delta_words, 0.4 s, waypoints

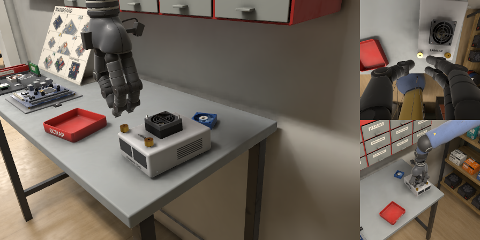R -146 243 610, 0 100 1, 63 1 -78, 26, tips 0 -25 177, 15 24 178, -15 23 178. Base. Camera 1140, -2 43 90, 100 5 0

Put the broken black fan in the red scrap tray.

R down 51 away 2 open 1t500499501i500500500m500500500 B500500500
